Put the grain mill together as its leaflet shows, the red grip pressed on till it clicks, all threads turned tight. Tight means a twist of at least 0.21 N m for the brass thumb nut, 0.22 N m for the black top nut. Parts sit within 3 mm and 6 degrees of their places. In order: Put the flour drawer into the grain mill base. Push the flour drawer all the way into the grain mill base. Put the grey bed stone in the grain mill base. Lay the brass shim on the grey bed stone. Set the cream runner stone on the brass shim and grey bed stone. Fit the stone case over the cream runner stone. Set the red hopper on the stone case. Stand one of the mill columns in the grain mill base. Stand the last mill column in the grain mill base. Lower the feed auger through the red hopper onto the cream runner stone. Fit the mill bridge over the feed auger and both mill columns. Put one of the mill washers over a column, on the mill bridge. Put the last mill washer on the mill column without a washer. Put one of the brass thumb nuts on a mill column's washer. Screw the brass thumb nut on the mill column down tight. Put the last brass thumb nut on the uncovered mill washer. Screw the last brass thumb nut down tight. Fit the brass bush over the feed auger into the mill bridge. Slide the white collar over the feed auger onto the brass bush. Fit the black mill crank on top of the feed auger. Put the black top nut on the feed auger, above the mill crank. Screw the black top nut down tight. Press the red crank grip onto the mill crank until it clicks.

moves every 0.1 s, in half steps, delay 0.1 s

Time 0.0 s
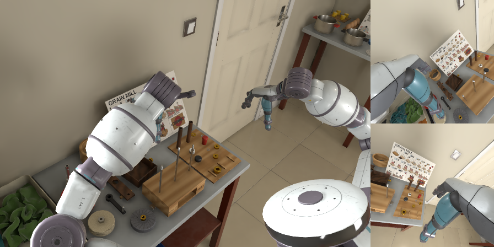C541 R590717520500600500451500587119t521486652i530630654m506630655e706716495 L486700474500600500549500413119t521514652i530370654m506370654e444698365

hold
R500496500 L500496500
R500488500e494502504 L500488498e499508514
R500478498e488498507 L502478498e499510522
R500470498e488490505 L502470500e499500520
R500462498e490480502 L502462500500500500500e503490520
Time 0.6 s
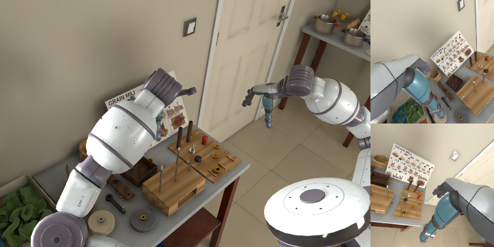C541 R590714520500600500451500587119t521486652i530630654m506630655e705716496 L486697474500600500549500413119t521514652i530370654m506370654e444699368

R502450498e488472503 L500448498e505484522
R502444498e486470505 L500446498e507480524
R500446500502500500500e488464503 L500446500e507474518
R500454502e494464498 L500456502e504470510
R500456502e496464498 L500456500e504472508
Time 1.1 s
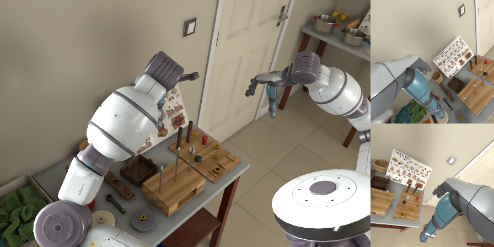C541 R590700520500600501451499587119t521486652i530630654m506630655e701709497 L486683474500600500549500413119t521514652i530370654m506370654e445694373

R500454500e494462498 L500454500e506470510
R500466498e496470498 L500464500e504476508
R500466500e496470498 L500466500e504474506
R498464502e496468498 L500466500e504472506
R500456500e494462498 L500456500e504468506
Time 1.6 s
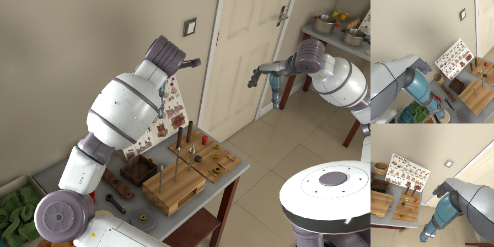C541 R591690520500600501451499587119t521486652i530630654m506630655e700700496 L486673474500600500549500413119t521514652i530370654m506370654e447687375

R500452498e496458498 L500452500e506466508
R500454498e498460498 L502454500e506468508
R500460500e498464496 L502460500e504472506
R500458500e500462496 L500460500e504468504
R500454500e500458496 L500454500e506464504
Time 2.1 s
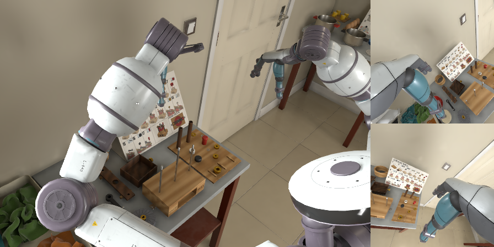C541 R590678520499600501451499587119t521486652i530630654m506630655e699690496 L487661474500600500549500413119t521514652i530370654m506370654e448678377

R500458500e500462496 L500456500e506466504
R502458500e498462496 L500456498502500502500e506468504
R500458500e500462494 L500458500e506470502
R500456500e502458492 L500458500500500500500e508466504
R500456500e502454492 L500456500e510464506
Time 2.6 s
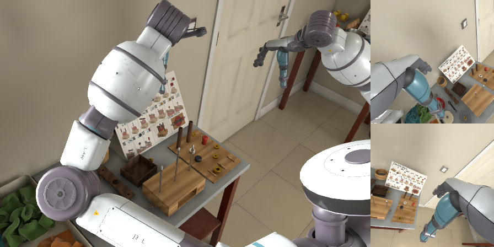C541 R591666519500600501451499587119t521486652i530630654m506630655e699679495 L486649474500600501549501413119t521514652i530370654m506370654e450669378

R500462500e502460492 L500462500e510470504
R500470500e502464490 L500470502e508474502
R498474502e507462488 L498474502e508474498
R498486502e506476490 L498488504e508490504
R498498504498500500500 L498500504498500500500e506508510
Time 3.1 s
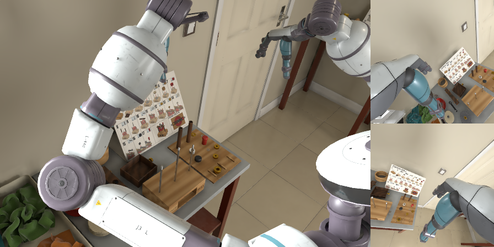C541 R590658520500600501451499587119t521486652i530630654m506630655e699668492 L486641474500600501549501413119t521514652i530370654m506370654e452661378

R498502504 L498502504e504510510
L498504504
L500496500500500500500
hold
hold
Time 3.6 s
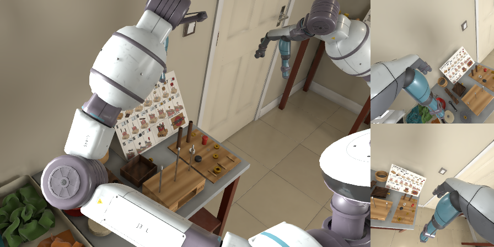C541 R590658520500600500451500587119t521486652i530630654m506630655e699667492 L486642475500600500549500413119t521514652i530370654m506370654e453663380

B504498505
B513493519
B526486538
B537480553
B544477562
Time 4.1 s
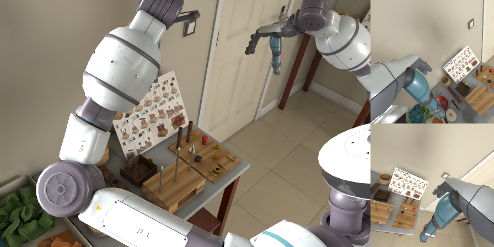C541 R578657524499600501445499583119t521486652i530630654m506630655e692667502 L478640471500600500555501417119t521514652i530370654m506370654e451662377

B546476565
B543478560
B534482549
B522488533
B509495515
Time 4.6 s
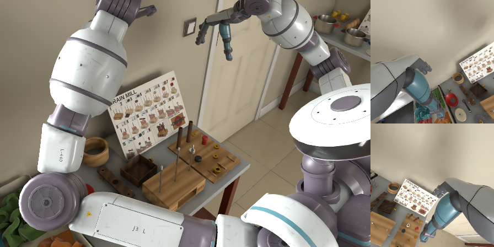C541 R537659540500600499429501570119t521486652i530630654m506630655e654667540 L450642467501600500571499430119t521514652i530370654m506370654e446663367

hold
hold
hold
hold
L494504506
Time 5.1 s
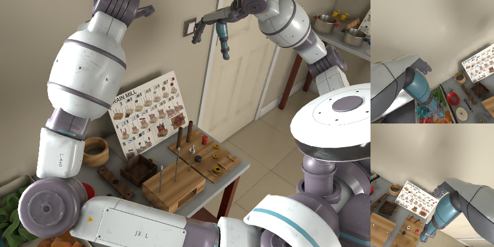C541 R537657538499600500428499569119t521486652i530630654m506630655e649667543 L450641464500600500572500431119t521514652i530370654m506370654e446662365

hold
hold
hold
hold
hold
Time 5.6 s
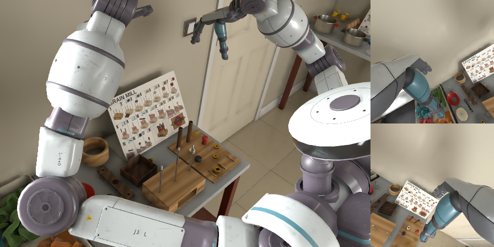C541 R536658538500600500428500569119t521486652i530630654m506630655e649667543 L450641464500600500572500431119t521514652i530370654m506370654e445662365

hold
R498502500498500500500
R496502496496500502500
R496504490492502504500
R495506486488504507500
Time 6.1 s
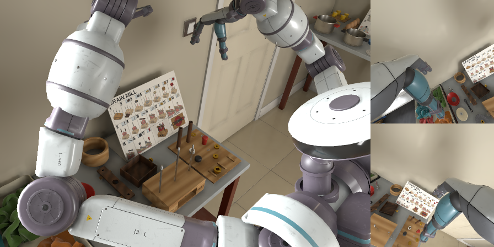C541 R535658538499600498428500569119t521486652i530630654m506630655e649668543 L449641465500600500572500431119t521514652i530370654m506370654e445662365

R493506484486504509500e510504500
R489506483483504511500e514506499
R489508477479504511500e512510499
R487508473475506513500e512514499
R486506469471508513500e512512499
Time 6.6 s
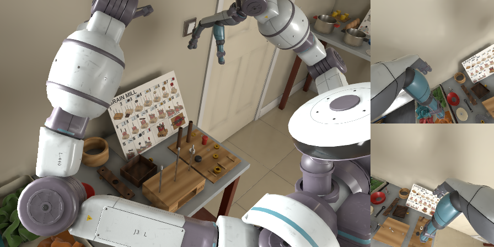C541 R533660532490598482430506572119t521486652i530630654m506630655e651669543 L450641465500600500572500431119t521514652i530370654m506370654e445662365

R486506467467510514500e514514499
R486504463461510516500e516514497
R486500461457512516500e518516497
R488496459453514514500e518516497
R490492456451516514500e520518497
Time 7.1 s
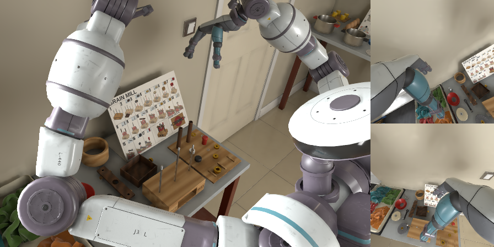C541 R529660521475584453436523573119t521486652i530630654m506630655e654673543 L450641465500600500572500431119t521514652i530370654m506370654e445662365

R490486456445516513500e522520497
R492482458440518511500e522518495
R492476460436520509500e524520495
R494468462432520507500e526518495
R498466468426520504500e526522495
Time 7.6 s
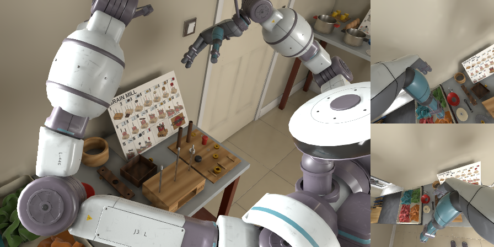C541 R526654508459548422444554563119t521486652i530630654m506630655e659677542 L450641465500600500572500431119t521514652i530370654m506370654e446662365

R501458474422522502500e528520493
R501454480420522498500e530522493
R503450488416522496500e530518491
R506450496412520492500
R508446506407518488500
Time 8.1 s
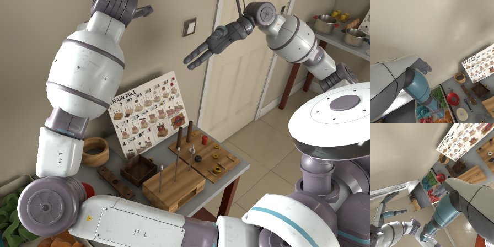C541 R525640502442489419456588520119t521486652i530630654m506630654e666683540 L450641465500600500572500431119t521514652i530370654m506370654e445663365

R509448518403516485500
R509444528399516485500
R510444538395514483500
R508448550391512483500e537506486
R509452562391510485500e535502486
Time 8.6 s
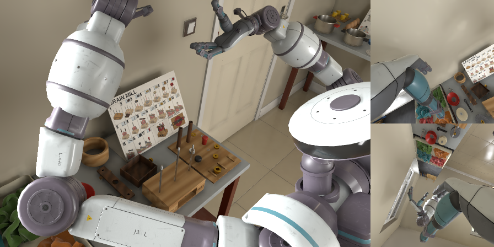C541 R527623510426443464468577445119t521486652i530630654m506630654e675686537 L450641465500600500572500431119t521514652i530370654m506370654e446662365

R507460572393510487500e535502486
R506470582395510489500e529502489
R504484590395510489500e529500489
R505502596397512489500e529498487
R507516598399514489500e527496487
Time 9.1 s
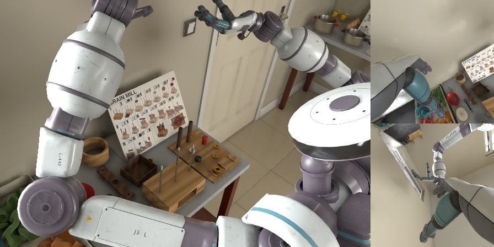C541 R527615534417451527468503405119t521486652i530630654m506630654e683686534 L450641465500600500572500431119t521514652i530370654m506370654e445663365

R509532596401514489500e527496487
R510554592401514487500
R512568586401516487500
R516586577403516485500
R519596565405516485500
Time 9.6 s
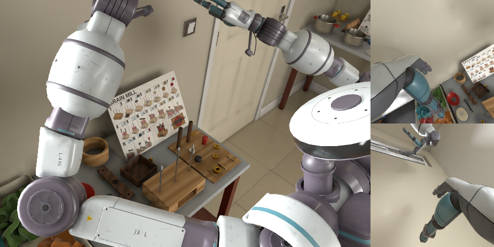C541 R530630559419506559453434442119t521486652i530630654m506630654e691684531 L450641464500600500572500431119t521514652i530370654m506370654e446662365

R524602551407518482500
R528610535409518482500
R533612520413518480500
R537614510419520478500
R536610498425518476500
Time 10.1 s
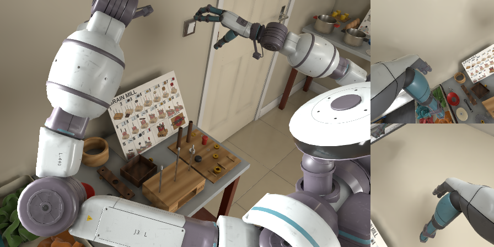C541 R537661569434563540436425514119t521486652i530630654m506630654e697682528 L450641465500600500572500431119t521514652i530370654m506370654e446662365

R536604490431516475500e508506496
R535594482439514473500e500510500
R533584478451508470500e492514504
R527570475460500468500e484518509
R523560473468492469500e473524513
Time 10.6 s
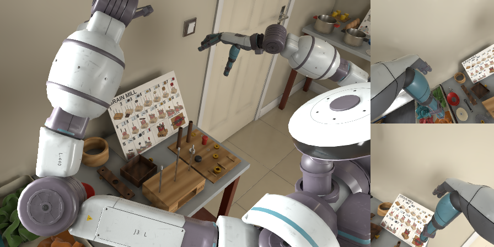C541 R547688564457590504425462555119t521486652i530630654m506630654e699683527 L450641465500600500572500431119t521514652i530370654m506370654e445662365

R519550475475484473500e471530513
R515544479481480475500e469536516
R511532483487478481500e469534514
R511528485491476484500e471536511
R511520487493476488500e472534509
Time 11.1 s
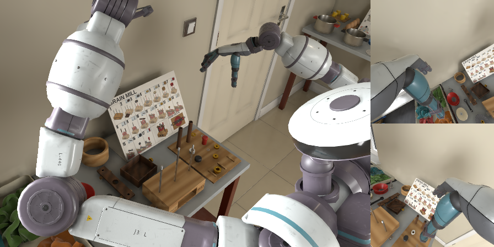C541 R553700557479596482412489546119t521486652i530630654m506630654e692691530 L450641465500600500572500431119t521514652i530370654m506370654e445663365

R511520487494478490500e474534507
R511516487494480492500e478530505
R512514489494480494500e482526503
R510514492494482496500e482524503
R508510494496486496500e486520503
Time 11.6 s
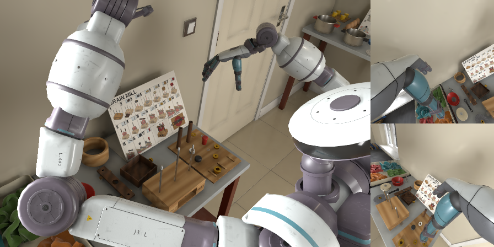C541 R557704553490596473404498529119t521486652i530630654m506630654e687699531 L450641465500600500572500431119t521514652i530370654m506370654e445662365

R508510494496488498500e486516503
R508506494496490498500e490514500
R506504498498492498500e492510500
R502504498
hold
